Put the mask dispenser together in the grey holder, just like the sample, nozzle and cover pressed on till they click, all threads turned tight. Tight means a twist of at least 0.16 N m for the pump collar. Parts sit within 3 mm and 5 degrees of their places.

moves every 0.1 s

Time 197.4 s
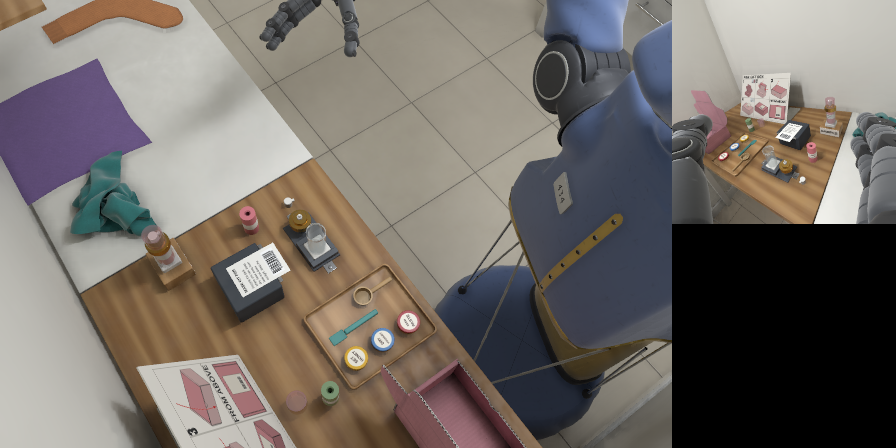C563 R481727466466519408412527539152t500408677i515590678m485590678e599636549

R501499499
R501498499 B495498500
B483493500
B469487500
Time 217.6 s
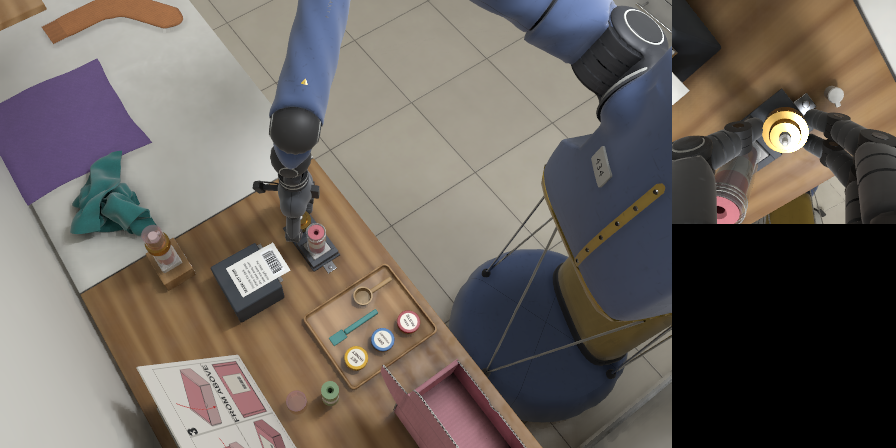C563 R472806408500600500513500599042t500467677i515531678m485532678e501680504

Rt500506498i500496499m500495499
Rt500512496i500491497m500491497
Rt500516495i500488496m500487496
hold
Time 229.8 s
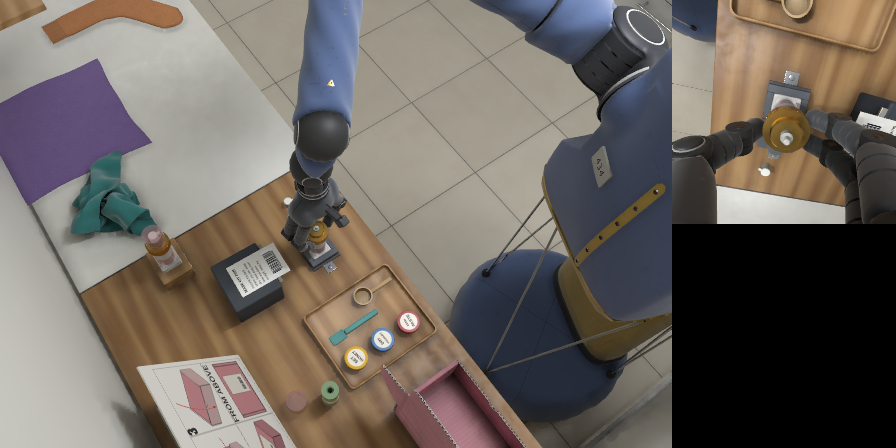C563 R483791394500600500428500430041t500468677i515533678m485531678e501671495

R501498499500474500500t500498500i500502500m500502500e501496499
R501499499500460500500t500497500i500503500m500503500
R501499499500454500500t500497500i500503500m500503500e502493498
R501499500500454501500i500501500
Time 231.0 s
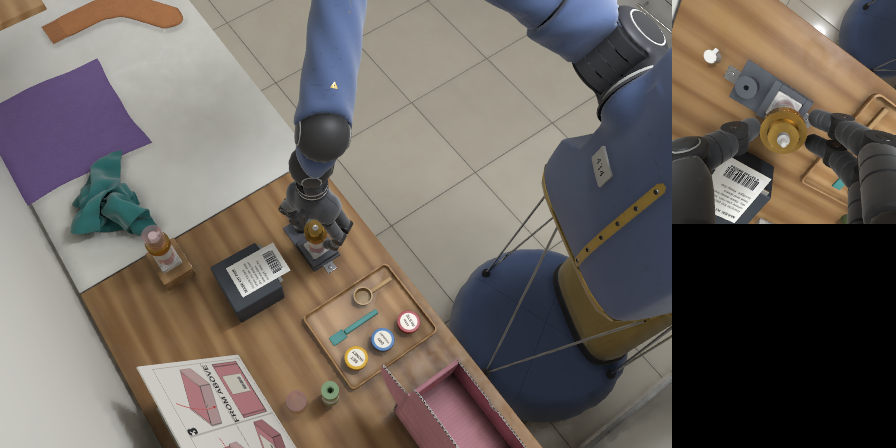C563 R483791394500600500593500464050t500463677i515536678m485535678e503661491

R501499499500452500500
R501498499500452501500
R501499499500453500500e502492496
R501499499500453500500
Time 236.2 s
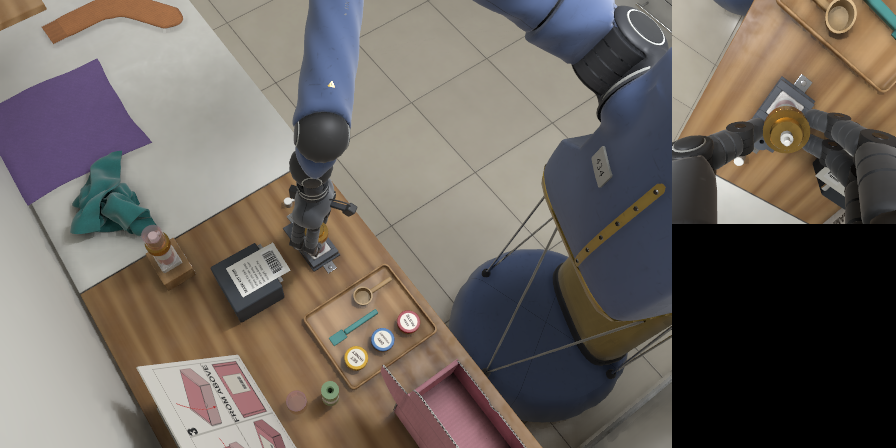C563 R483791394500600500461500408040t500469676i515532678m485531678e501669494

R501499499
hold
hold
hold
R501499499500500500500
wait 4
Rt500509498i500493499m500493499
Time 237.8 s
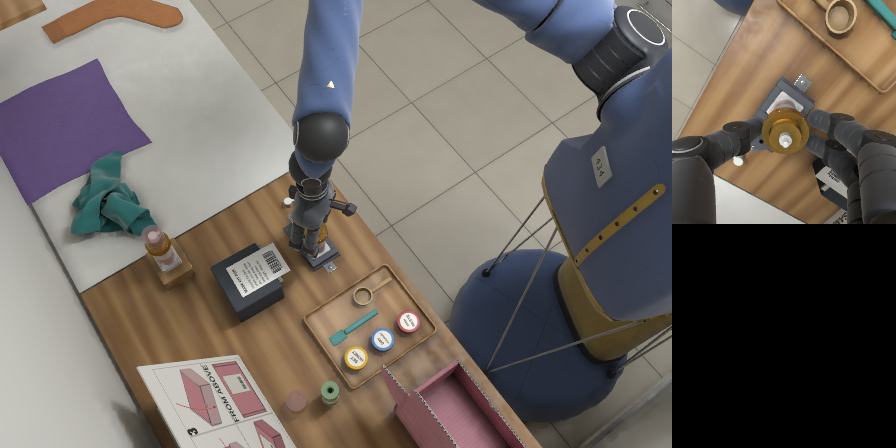C563 R483792394500600500461500408049t500464677i515536679m485536678e501669494

hold
Rt500499500
hold
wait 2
R502487499500499500500
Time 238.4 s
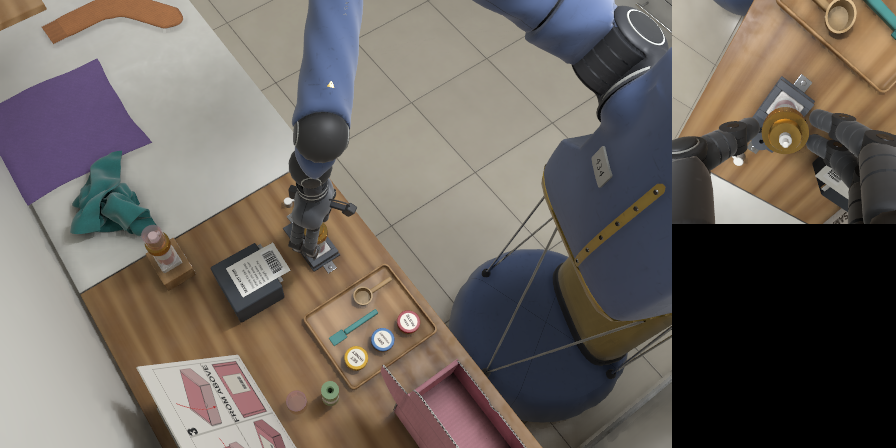C563 R483791394501600500461500408053t500461677i515537679m485537678e501669494

R502475499500495500500t500505500i500495500m500496500
R501472500500479501500t500512500i500487500m500488500e508484504
R500475502500463500500t500512500m500488500e509482503
R498477505501456500500t500505499i500496499m500496499e510482504
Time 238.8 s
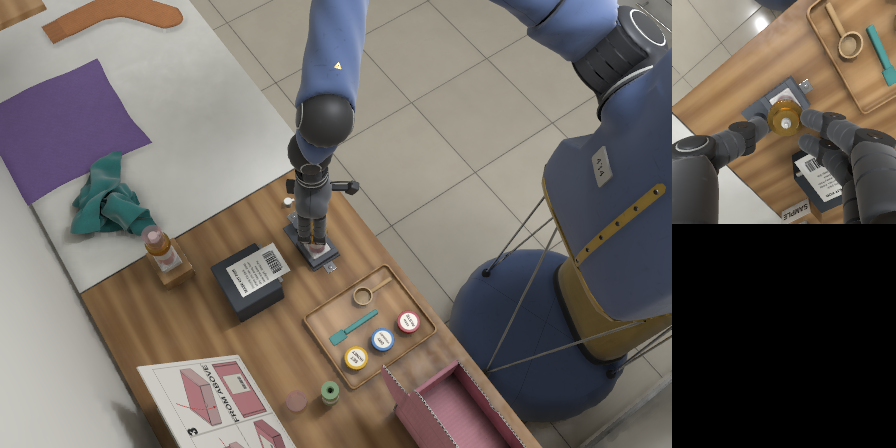C563 R483780395500600500500500400031t500472677i515526679m485527678e505662496

R496478508501455500500t500502500i500497500m500498500e510484506
R494482511500456500500t500505499i500496499m500496499e510487509
R492488515500457500500t500511497i500490498m500491498e509491511
R491492517501457500500t500502500i500498500m500498500e508494511
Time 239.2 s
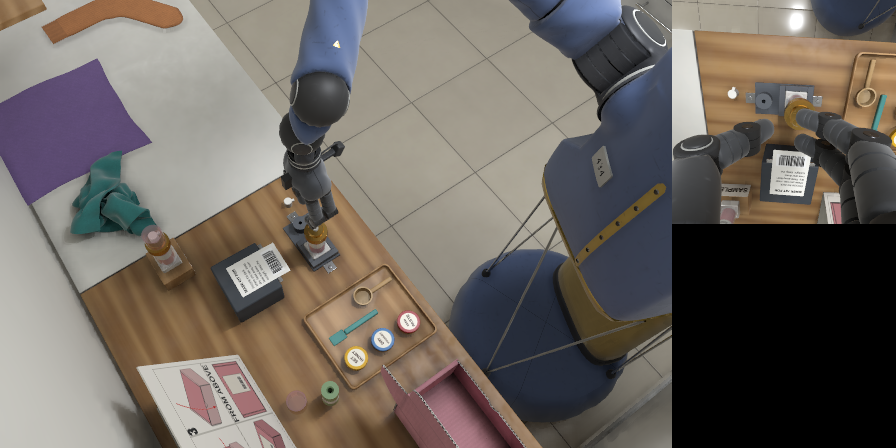C563 R479774401500600500562500422019t500479675i515520677m485521677e509656500

R490495517501457500500t500497501i500502501e508495511
R489498517500458500500i500504501e507497511
R489499518500458500500e507497511
R490499518500457501500e507497510
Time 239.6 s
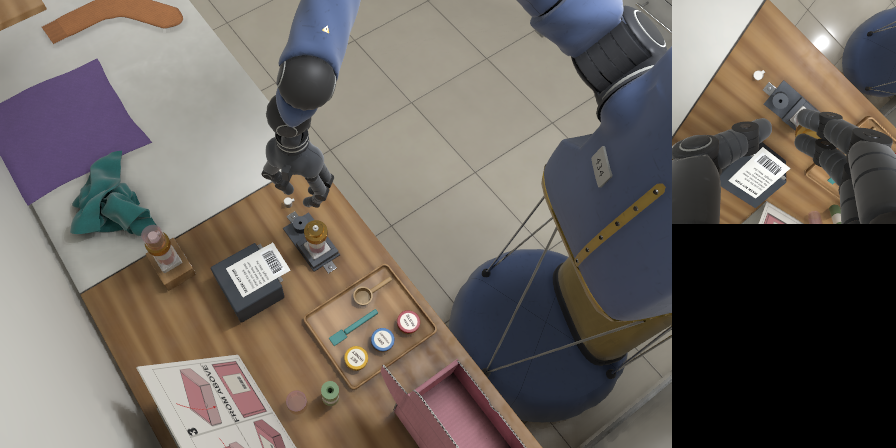C563 R474773409501600500597499476026t500475676i515524678m485523678e513653504

R491501518501457501500e506498509
R491505517501457501500e504500508
R490508516500457500500e503501508
R492511514500457500500e502502507
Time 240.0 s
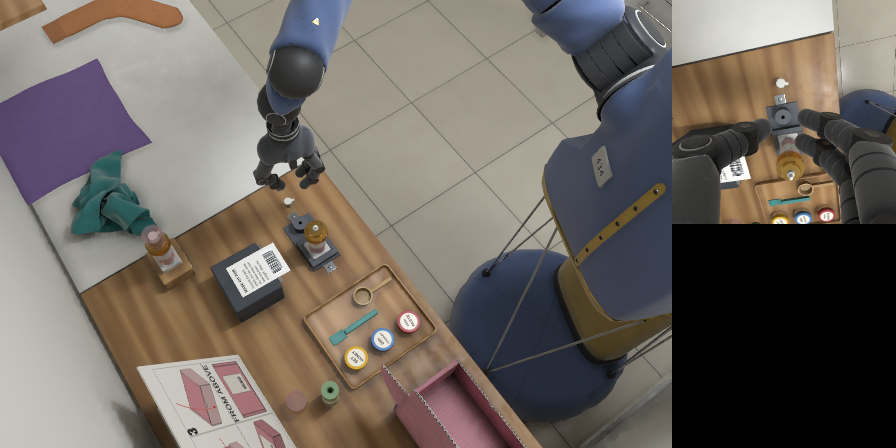C563 R469776417501600500591500541026t500475676i515524678m485524678e516652508

R494515512500456501500e500503503
R496519508500455501500e498504500
R497520506500454501500e496505498
R498521504500454500500e495505497
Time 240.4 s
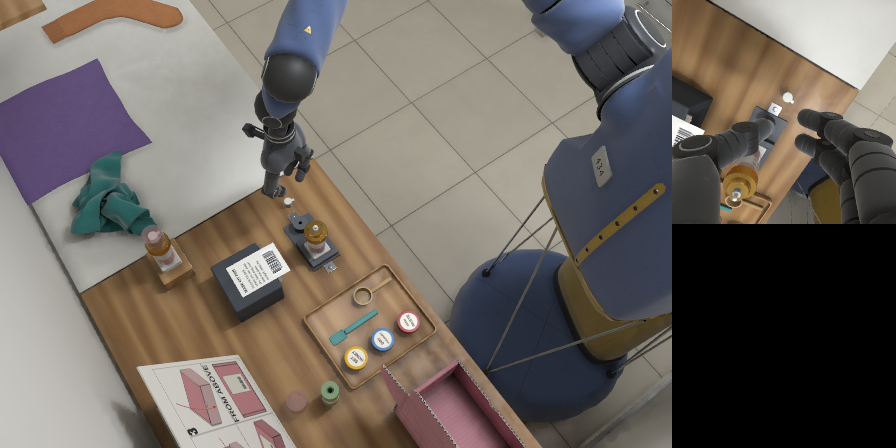C563 R467785421500600500544500590026t500475676i515524678m485524678e515653508

R499522503500454500500e495505495
R499523504500454501500e495505495
R499522503500453501500e495504496
R500521502500453501500e494505494
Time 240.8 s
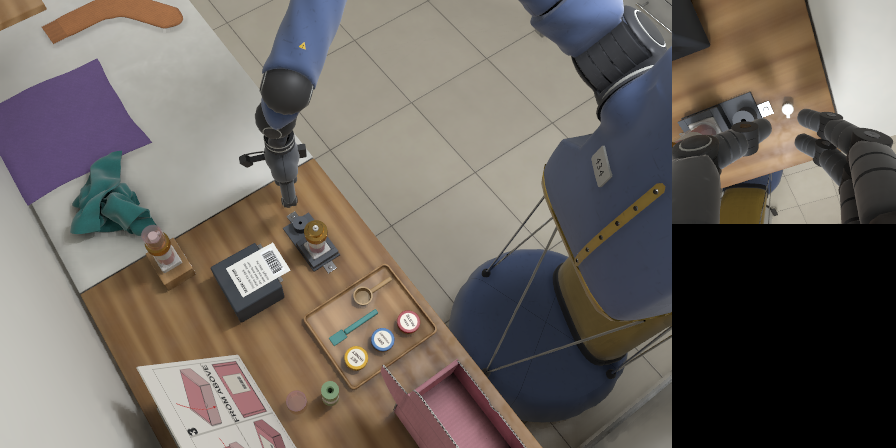C563 R466796422500600500474500596026t500475676i515524678m485524678e513654505

R500522502500453500500e493505491
R500522502500455500500e493508494
R500519501499465501500e492520504
R501517500499476501500e491531514
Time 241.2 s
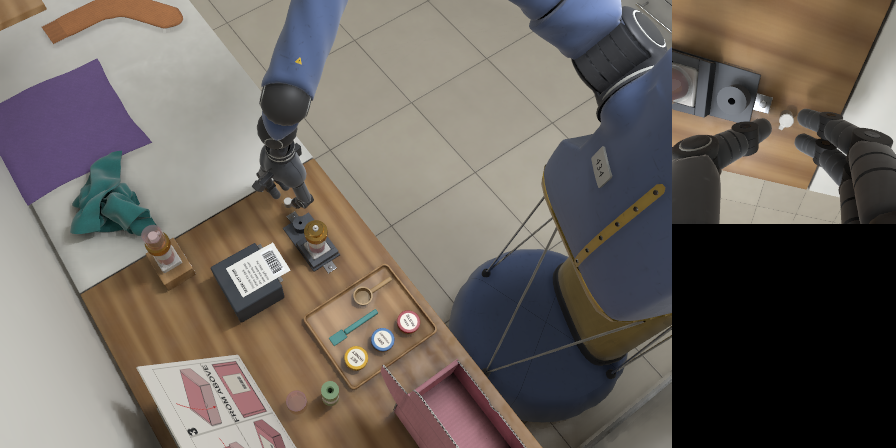C563 R465806423500600500424500565026t500475676i515524678m485524678e510658503

R501517500500488500500e489536513
R501516500500496500500e491532510
R501509499e495519506
hold
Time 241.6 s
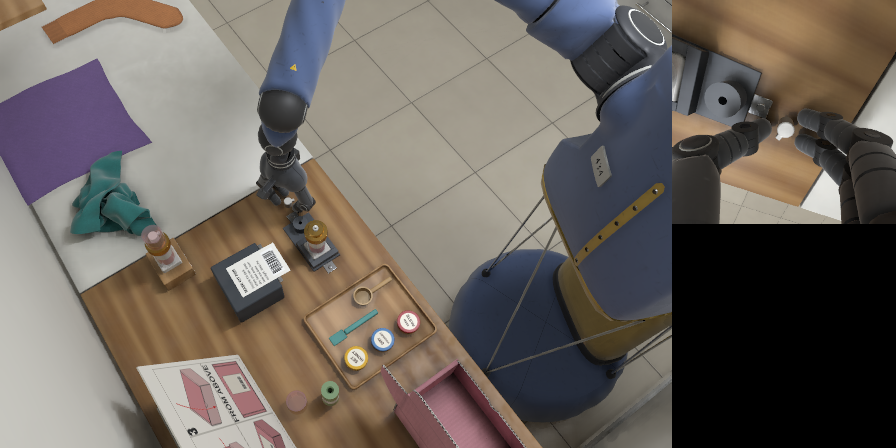C563 R465812423500600500419501559026t500475676i515524678m485524678e507669507

hold
hold
R502499499e498508501
Rt500504500i500496500m500497500e498511504
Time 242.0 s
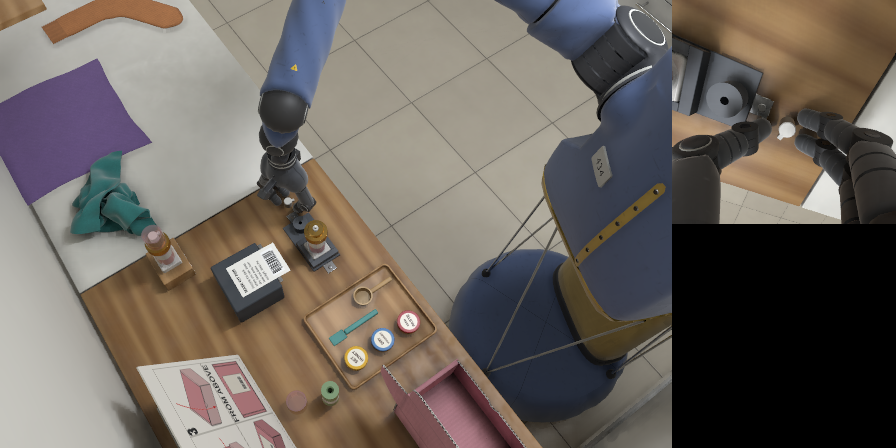C563 R466812423500600500419500559026t500475676i515524678m485524678e507670508

Ri500495500m500496500
Rt500505500i500495500m500496500
Rt500504500i500495500m500496500
Rt500504500i500495500m500496500
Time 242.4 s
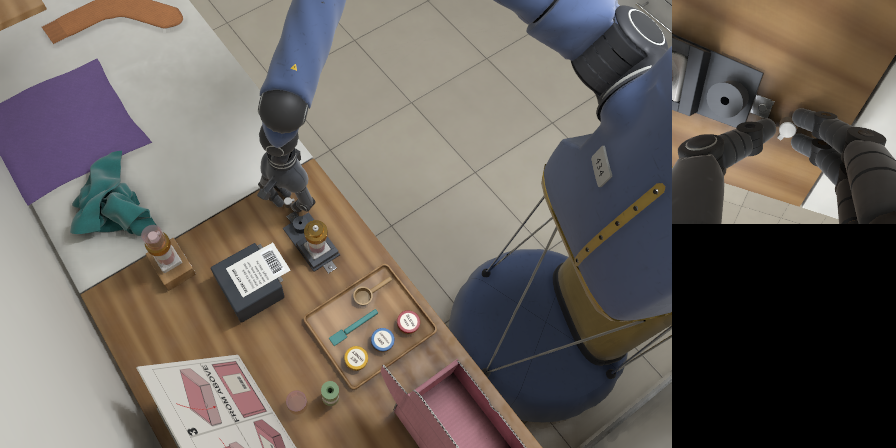C563 R466812423500600500419500559016t500480677i515518678m485519678e507671508

Rt500505500i500495500m500496500
Rt500505500i500495500m500496500
Rt500506500i500495500m500496500
Rt500504499i500498499m500496500
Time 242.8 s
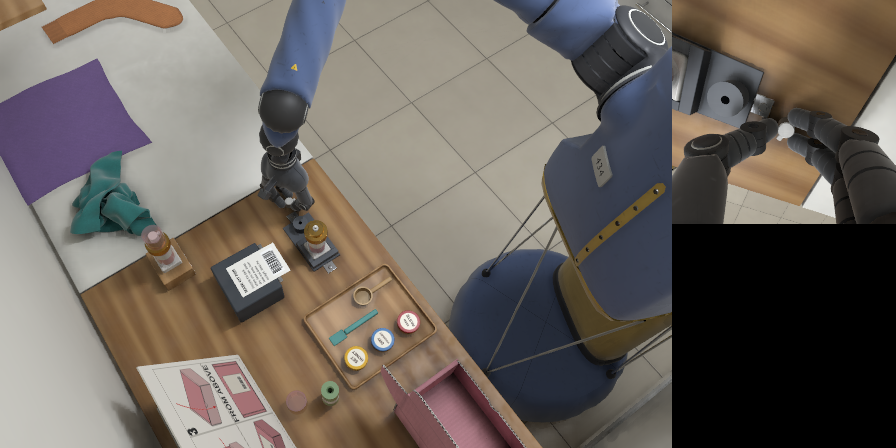C563 R466812423500600500419501559009t500482678i515513679m485515678e507671508

Rt500501499i500500499m500495500
Rt500506497i500496498m500498499
Rt500513495i500491497m500494497
Rt500520492i500486495m500490495
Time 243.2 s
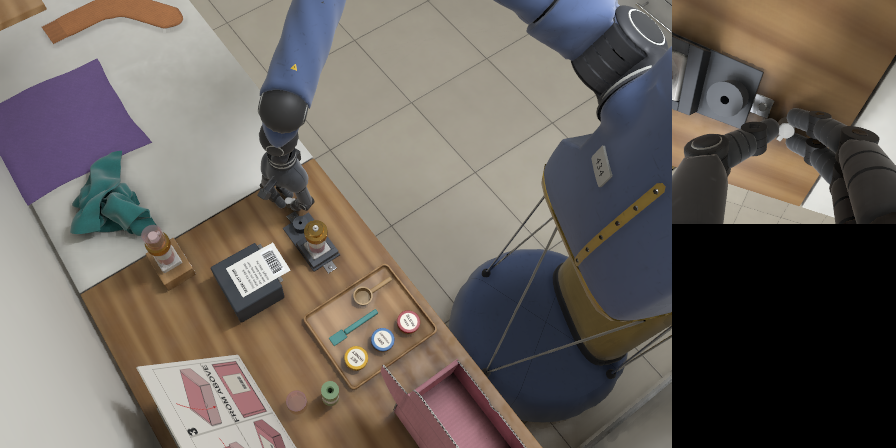C563 R466812423500600500419500559006t500484677i515512678m485513678e507671508

Rt500519492i500486495m500488495
Rt500515493i500488495m500489495
Rt500512495i500491497m500491497
hold
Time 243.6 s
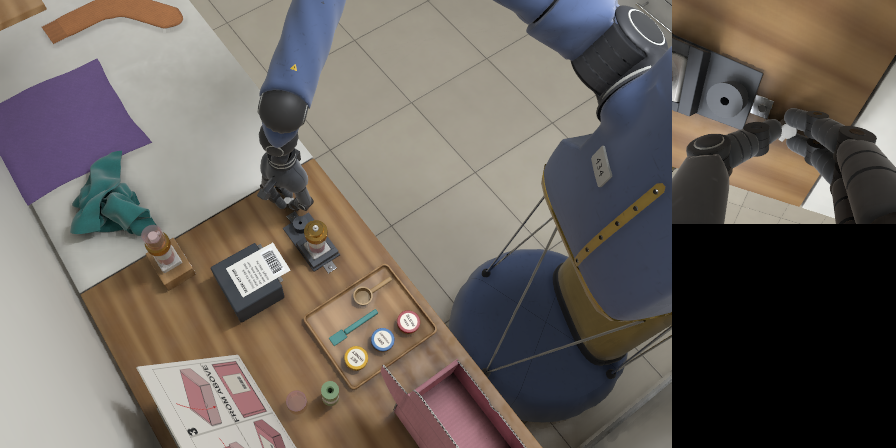C563 R466812423500600500419500559003t500487676i515510677m485514678e507671508

Rt500511495
hold
R501497499
R501487499e501507506
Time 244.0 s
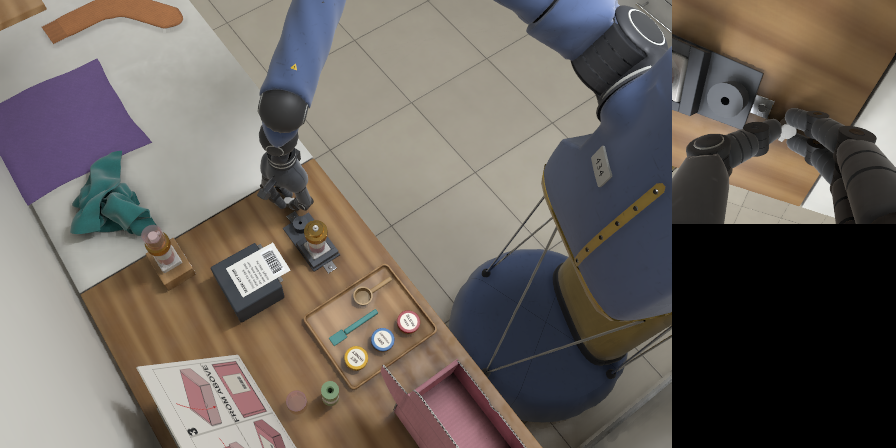C563 R466811423500600500419500559004t500486676i515511678m485514678e507671508

R502475499e504507512
R504462496500498500500e507494508
R507453490501495500500t500513495i500490496m500490496
R512451479501493500500t500515493i500489495m500488495
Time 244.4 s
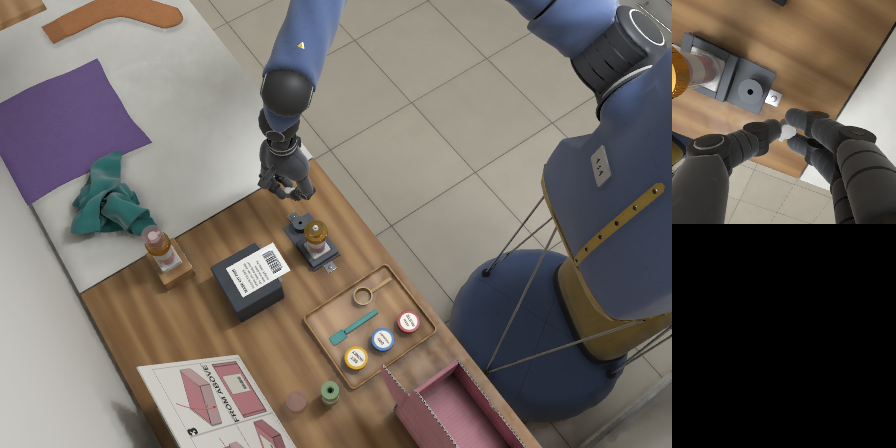C563 R468794420500600500417500555003t500486676i515510678m485514678e510667512

R518455469501491500500t500517492i500488494m500487494
R523463462500490500500
R525470458500490499500m500487495e497479472
R525477459500491499500i500488495e496481470
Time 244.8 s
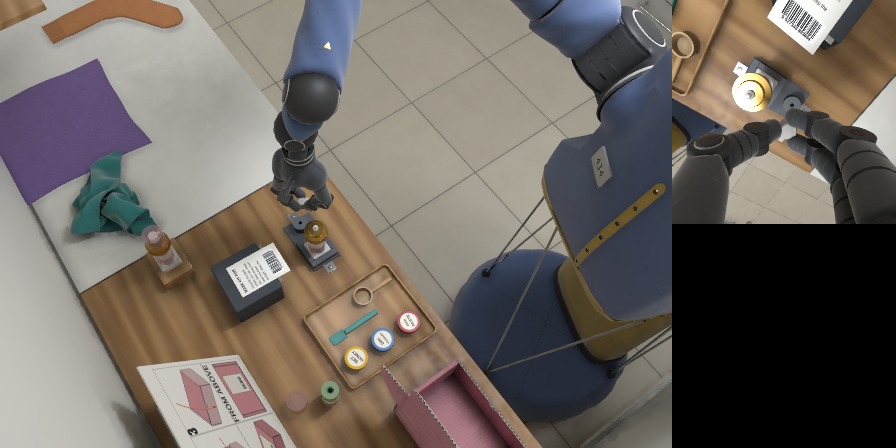C563 R478779403500600500409500542003t500486676i515510677m485514678e510657502

R522481463500492500500
R517493475500495500500
R510503486500497499500t500512495i500492497m500491497
R504505494t500511495
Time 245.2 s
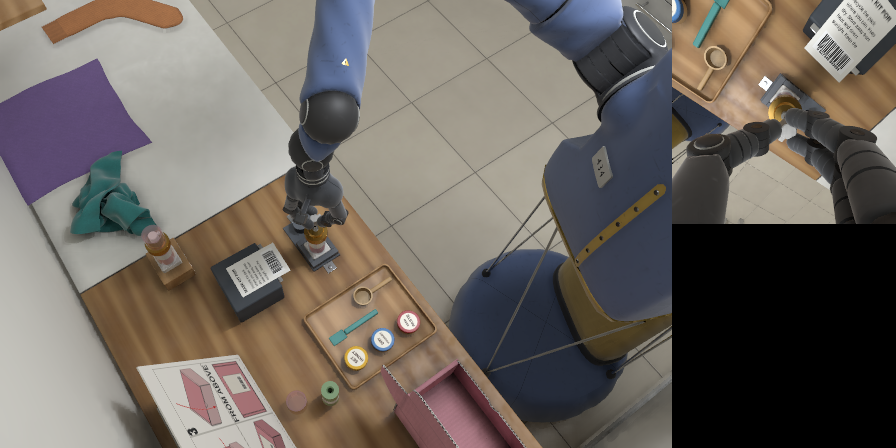C563 R483777394500600500407500536003t500486676i515511678m485514678e508653493

hold
hold
R502498499
hold
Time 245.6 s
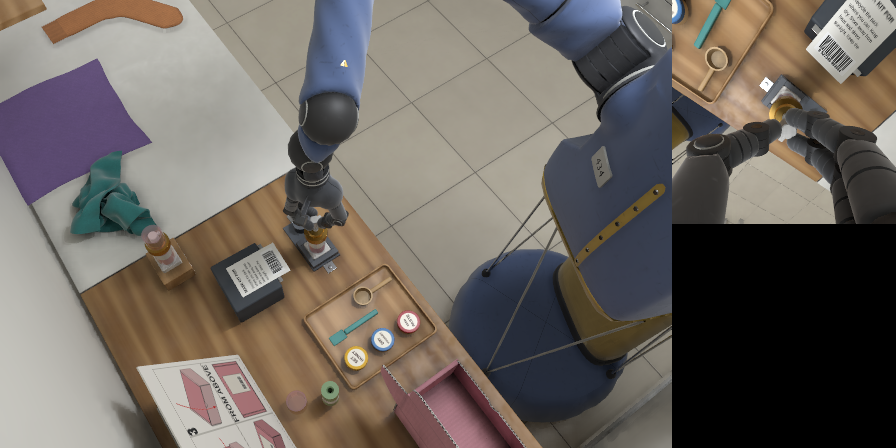C563 R483777394500600500407500536004t500486676i515511678m485514678e508653493

R502500498501500502500
R502501498501501505500
R502501498501501506500
R503501498501500505500
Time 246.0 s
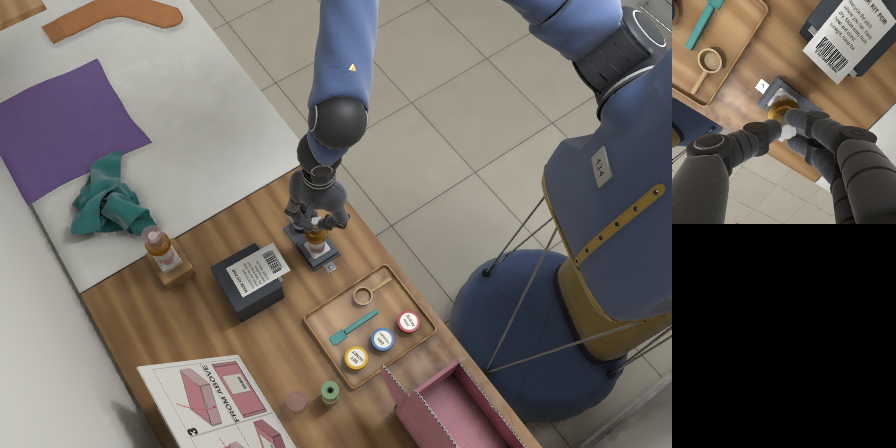C563 R484778393494600501407494536004t500486676i515511678m485514678e508653491

R503504498501500503500
R501506499
R501506500
R501506500
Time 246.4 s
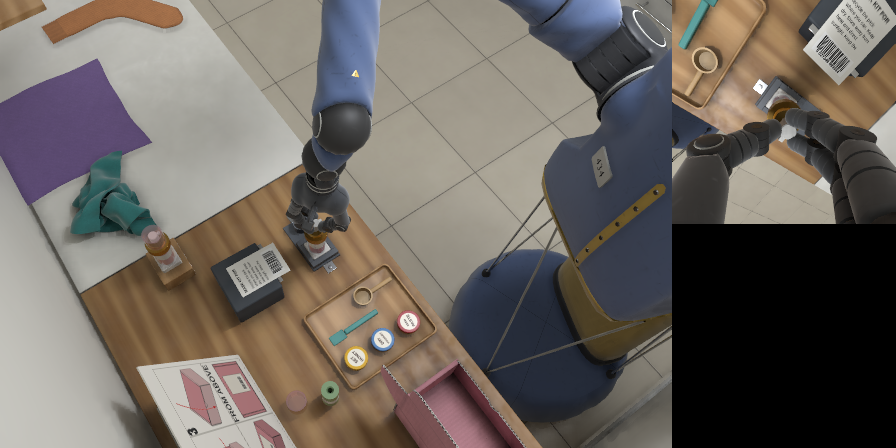C563 R484781393492600502407492537003t500486676i515511678m485514678e507653490

R501507499t500513495i500490496m500489496
R501508499t500515493i500489495m500488495
R501507499t500516493i500488495m500487495
hold
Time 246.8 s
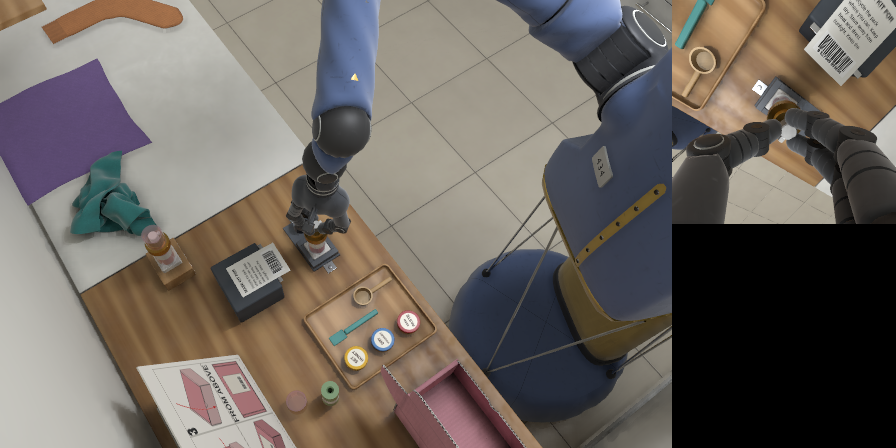C563 R484782393492600502407492537003t500487676i515510677m485514678e506654489

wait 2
R502501499
R501498499t500512495i500491497m500491497
Rt500504498i500497499m500497499
Rt500499500i500501500m500501500
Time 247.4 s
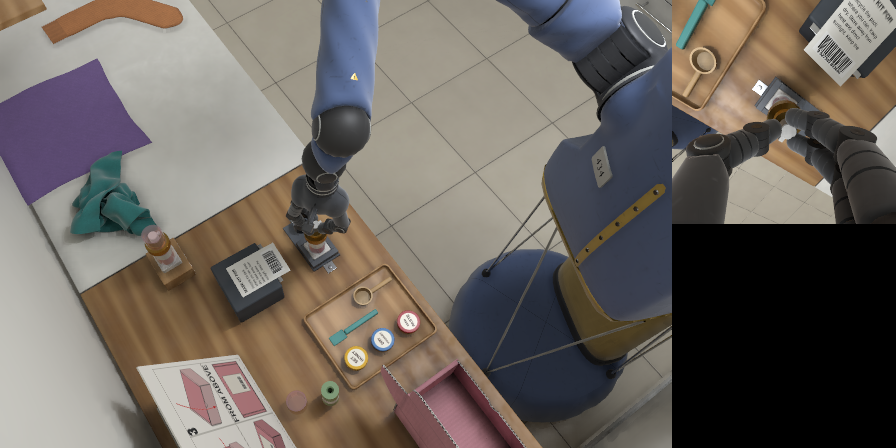C563 R484782393492600502407492537004t500486676i515511678m485515678e506654489

R502499500t500498500i500502500m500502500
Rt500497500i500503500m500503500
Rt500496500i500504500m500504500
Rt500492500i500512500m500508500
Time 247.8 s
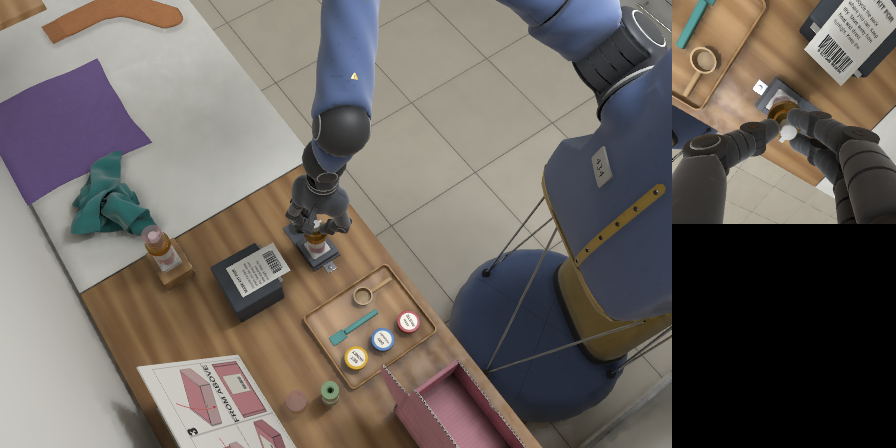C563 R484782393492600502407492537010t500483676i515513677m485518678e506654490

Ri500513500m500508499
Ri500511500m500505500
Ri500503500m500501500
Ri500499500m500498500
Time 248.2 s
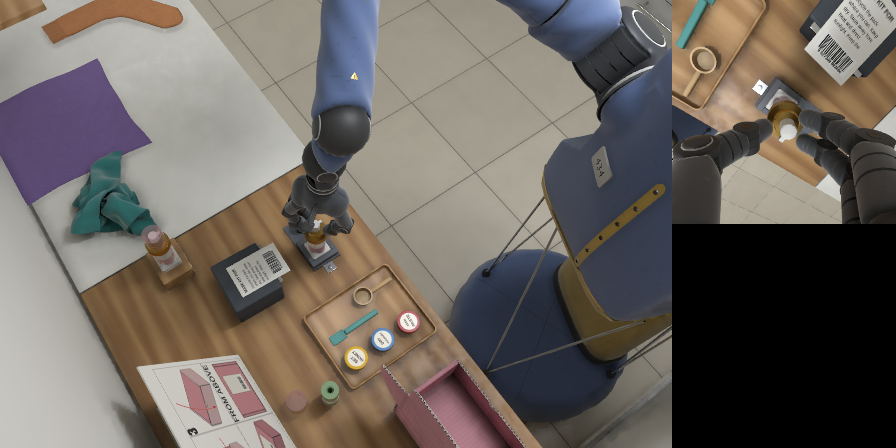C563 R484782393492600502407492537025t500476676i515524677m485524678e506654490

Rm500498500
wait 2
R501486499t500490500i500509500m500509500e504493501
R499475496499501500500t500486500i500513500m500513500e508487503
R490474483497504502500
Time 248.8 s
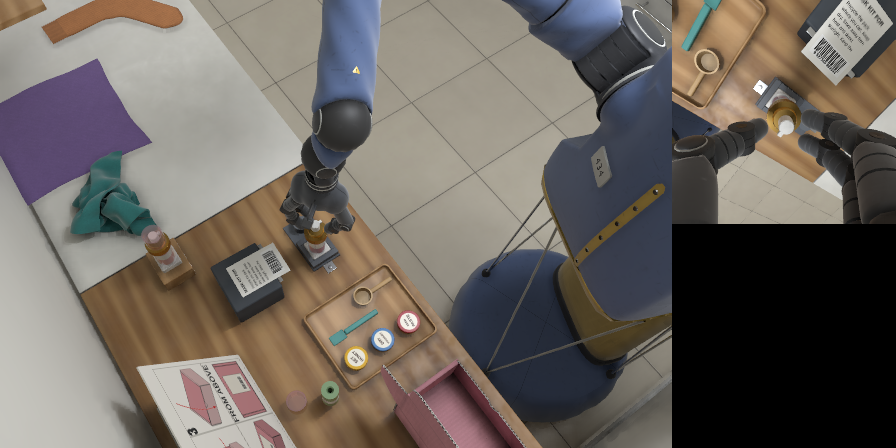C563 R483777392492600501407492537040t500468676i515531678m485530678e508651490

R481481469495506503500
R478490455493507504500
R481497447492508504500
R487499443492508504500e487508467
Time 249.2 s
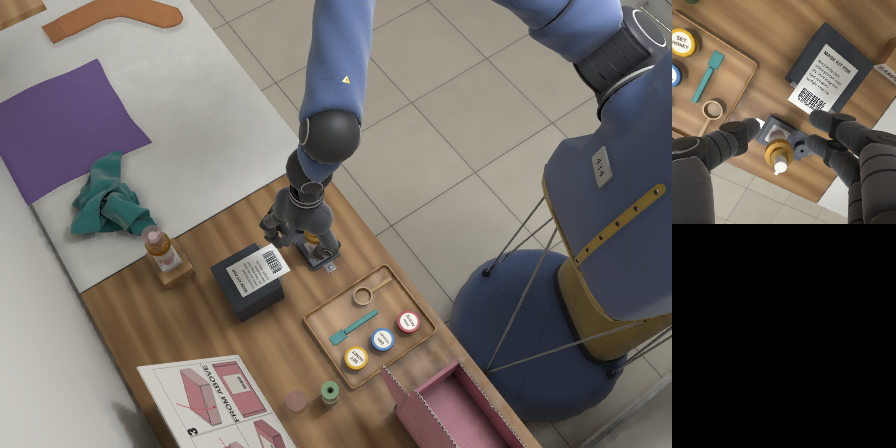C563 R474772374487599493412492548051t500462676i515536678m485536678e505652481

R491499442492508505500
R493498441492508505500
R493499441492507505500
R493501441492507505500e490512463
